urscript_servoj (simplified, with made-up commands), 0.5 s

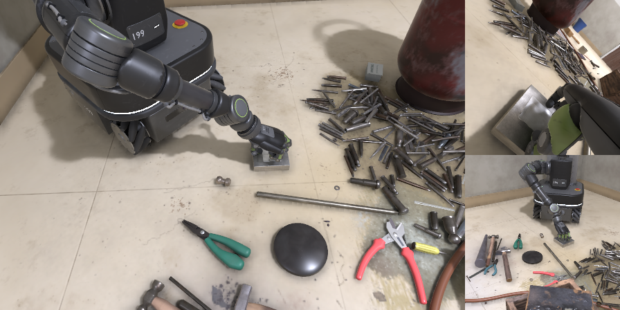R joints 98 16 45 92 49 19 -112, 484 83 25, 0 0 -100, 70 71 0, 31, tips 18 19 99, 19 82 99, 6 50 68, -12 46 62, -26 44 56. Torso joints 27. Camera 787 -365 672, -45 44 -77, 73 69 -3
servoj([1.7073, 0.2821, 0.7827, 1.6070, 0.8476, 0.3300, -1.9532])
rq_move(161)
set_thumb([0.018, 0.019, 0.099])
set_index([0.019, 0.082, 0.099])
set_middle([0.006, 0.050, 0.068])
set_ring([-0.012, 0.046, 0.062])
set_little([-0.026, 0.044, 0.056])
set_torso([0.027])

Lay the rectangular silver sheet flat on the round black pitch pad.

servoj([1.6956, 0.2752, 0.7759, 1.5973, 0.8485, 0.3287, -1.9542])
rq_move(212)
set_thumb([0.019, 0.023, 0.097])
set_index([0.020, 0.078, 0.097])
set_middle([0.006, 0.050, 0.065])
set_ring([-0.012, 0.046, 0.058])
set_little([-0.025, 0.044, 0.054])
